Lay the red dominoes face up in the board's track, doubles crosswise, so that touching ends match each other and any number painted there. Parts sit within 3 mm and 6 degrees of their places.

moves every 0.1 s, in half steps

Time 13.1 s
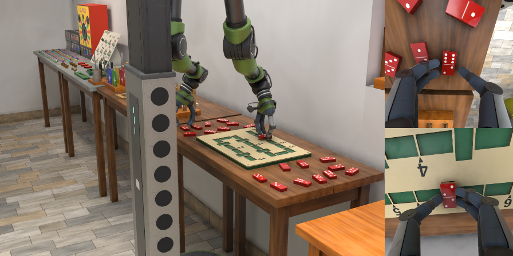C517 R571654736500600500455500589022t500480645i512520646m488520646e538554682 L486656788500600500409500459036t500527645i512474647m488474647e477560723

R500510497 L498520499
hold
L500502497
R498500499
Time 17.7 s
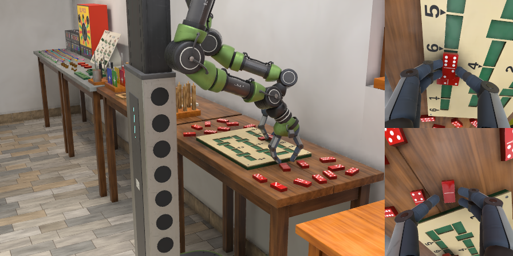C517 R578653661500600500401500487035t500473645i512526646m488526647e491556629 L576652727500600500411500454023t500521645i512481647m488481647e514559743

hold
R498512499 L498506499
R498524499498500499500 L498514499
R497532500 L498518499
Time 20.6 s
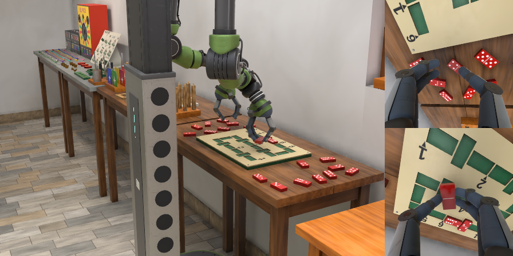C517 R560646704502600500418501557023t500479645i512519646m488519646e522563632 L533645779513599507402514487036t500527645i512474647m488474647e471562739

R435502645500570503500 L397510623498522523500
R439506639500568503500 L403516617491522523500
R448512620500560503500 L415522601490520520500
R457518597500550503500 L430528583493516513500
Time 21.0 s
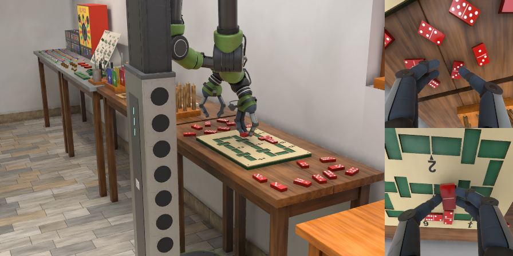C517 R550648727501600500445501584023t500479645i512519646m488519646e527562659 L518648798502600501400502499036t500527645i512474647m488474647e477563738

R473522562500532503500 L451530554
R485524531 L473528527500506503500
R494518508500506503500 L488520506
hold
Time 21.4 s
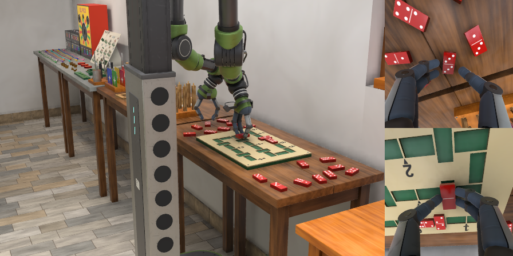C517 R547652733500600499454501589023t500479645i512519646m488519646e528559671 L513653803500600500400500502036t500527645i512474647m488474647e480563740

L500502497
R498500499
hold
hold
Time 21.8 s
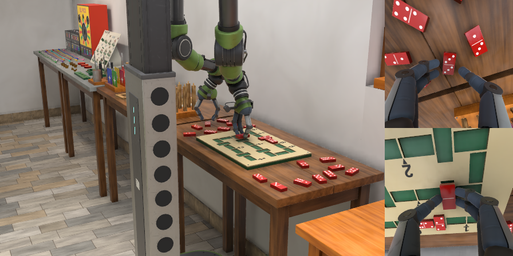C517 R547652733500600500454500589023t500479645i512519646m488519646e529559672 L513653803500600500400500502036t500527645i512474647m488474647e480563741

R498506499501500498500 L498512499
R497514498 L498524499
R497518498 L500532497
R498516499 L500530497
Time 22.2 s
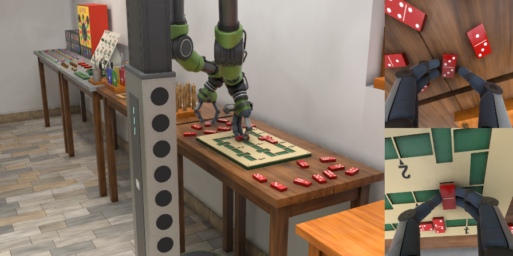C517 R547654733500600500454500589023t500479645i512519646m488519646e529558673 L513657803500600500400500502036t500527645i512474647m488474647e481563742

R498512499
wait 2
L500500497
R500500497
hold
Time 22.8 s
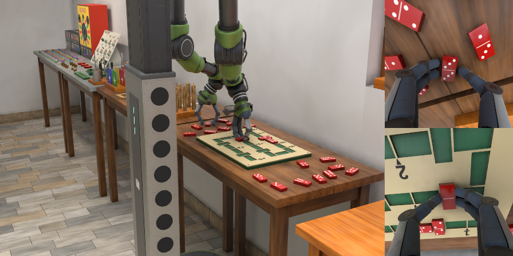C517 R547655733500600500454500589023t500479645i512519646m488519646e529558674 L513659803500600500400500502036t500527645i512474647m488474647e482563743

L498498499
R499498494
hold
hold
R500500497
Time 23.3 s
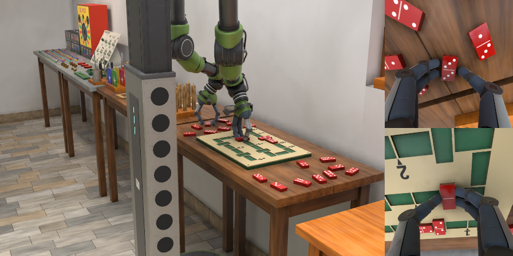C517 R547655733500600500454500589023t500479645i512519646m488519646e529558673 L513659803500600500400500502036t500527645i512474647m488474647e482563743

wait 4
Rt500506498i500496499m500496499 Lt500496500i500505500m500505500
R500498497t500502500i500499500m500498500 Lt500495500i500506500m500506500
Rt500499500i500501500m500501500
R500496497t500498500i500502500m500502500 Lt500495500i500506499m500506499
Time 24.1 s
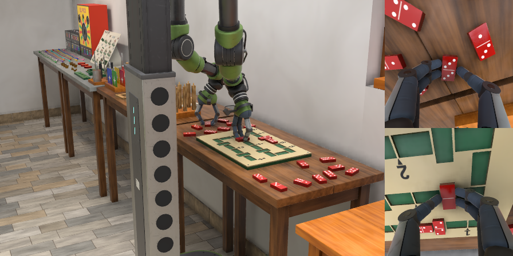C517 R547655733500600500454500589024t500478645i512520646m488519646e529558673 L513659803500600500400500502027t500523645i512479647m488479647e482563743

R500484497t500497500i500503500m500503500 Lt500495500i500506499m500506499
R501468491503504500500 L500496497t500501500i500506500m500506500
R516454464507518497500i500503500m500503500 L500482497t500497499i500502499m500502499
R533450430512534497500m500503500 L501464491503496500500t500493497i500504498m500504498
